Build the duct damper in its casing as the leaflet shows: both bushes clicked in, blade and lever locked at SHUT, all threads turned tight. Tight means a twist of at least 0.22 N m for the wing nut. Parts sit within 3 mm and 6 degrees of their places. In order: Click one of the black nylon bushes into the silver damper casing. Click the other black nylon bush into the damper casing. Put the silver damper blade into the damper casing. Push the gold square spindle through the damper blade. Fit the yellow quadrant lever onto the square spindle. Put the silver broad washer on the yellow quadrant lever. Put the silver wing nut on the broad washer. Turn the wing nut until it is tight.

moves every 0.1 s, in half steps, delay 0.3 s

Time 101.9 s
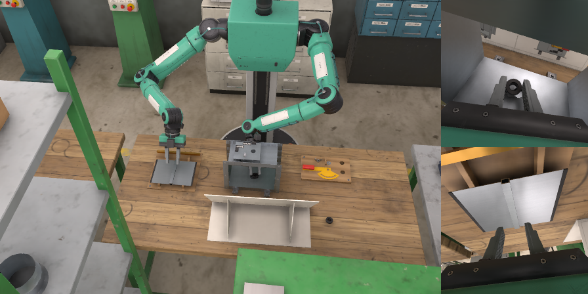C548 R432875560494586450599500489036e395842670 L525884547506549413400499493028e602810590

hold
L505504503504500499510
L502500501
L502498501
hold
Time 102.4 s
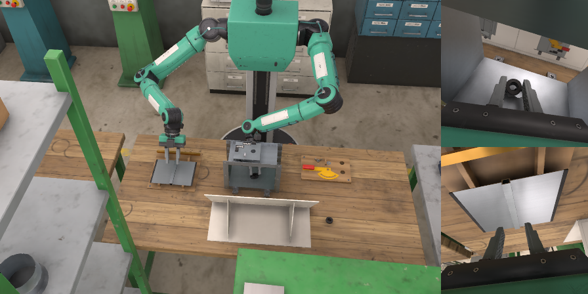C548 R432875560494587450599500489036e395843670 L525884547506549413400499493028e602810590

hold
hold
hold
hold
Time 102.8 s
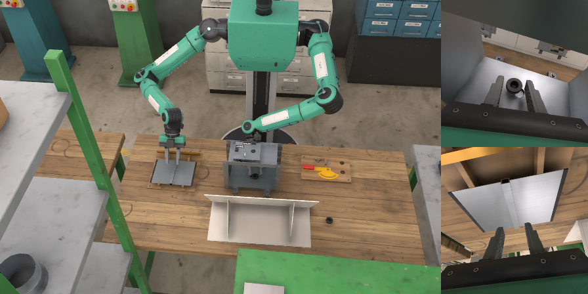C548 R432875560494587450599500489036e395843670 L525884547506550414400500493038e602810590

L502498500
L501498498498500500500
L501498498
L501498498
L502498500
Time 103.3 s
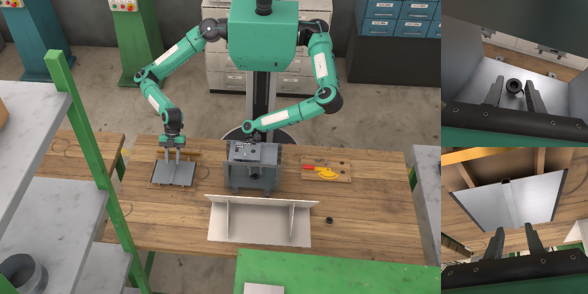C548 R432875560494587450599500489036e395843670 L525884547506550414400500493038e602810590

hold
L502498501500500500462
hold
L502498501
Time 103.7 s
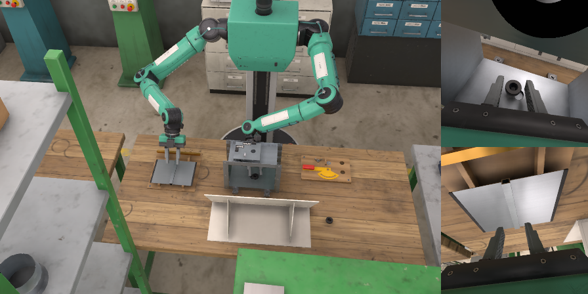C548 R432875560494587450599500489036e395843670 L525884546506550414400500493038e602810590

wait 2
L501494504
L497490505
L491486506
L487486507
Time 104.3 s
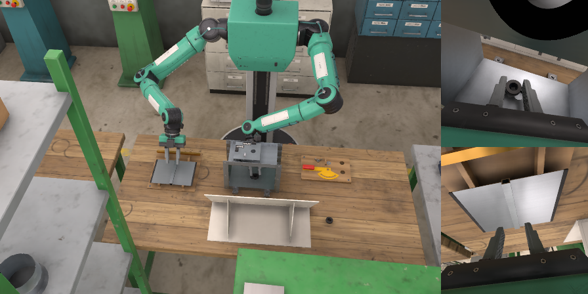C548 R432875560494587450599500489036e395843670 L525884546506550414400500493028e602810590

L489492505
L492498502
L496500501
hold
